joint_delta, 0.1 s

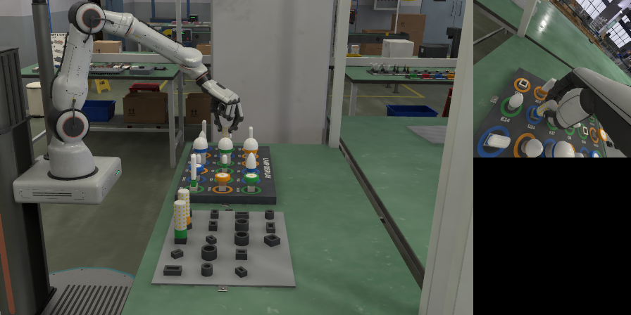R joints -35 9 110 -54 47 59, 583 264 142, 1 -2 -100, 99 -16 1, 22, tips 21 44 176, 34 87 178, 9 88 178, -15 61 80, -31 60 72. Torso joints 418. Base. Camera 678 -1632 662, -3 95 -32, 100 3 1

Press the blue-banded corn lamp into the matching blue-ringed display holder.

R500503505496493511485t503524492i497486495m500489496r500500500l501500500 B500500500
